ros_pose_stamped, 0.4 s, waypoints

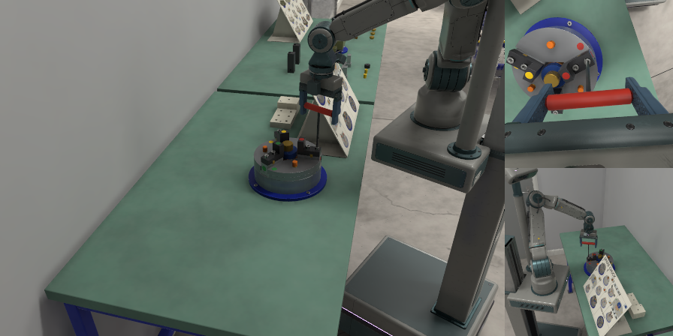R 279 355 1078, 0 2 -100, -100 -1 0, 95. Base. Camera -357 1366 1679, 56 -62 -55, -76 -65 -4
pose: {position: {x: 0.2790, y: 0.3550, z: 1.0778}, orientation: {x: -0.710, y: 0.704, z: 0.005, w: 0.007}}
gripper: {position: 0.0953}
base: {forward: 0.0000, left: 0.0000, turn_left: 0.000}

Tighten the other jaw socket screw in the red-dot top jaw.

pose: {position: {x: 0.2777, y: 0.3524, z: 1.0882}, orientation: {x: -0.885, y: 0.466, z: 0.008, w: 0.005}}
gripper: {position: 0.0852}
base: {forward: 0.0000, left: 0.0001, turn_left: 0.000}
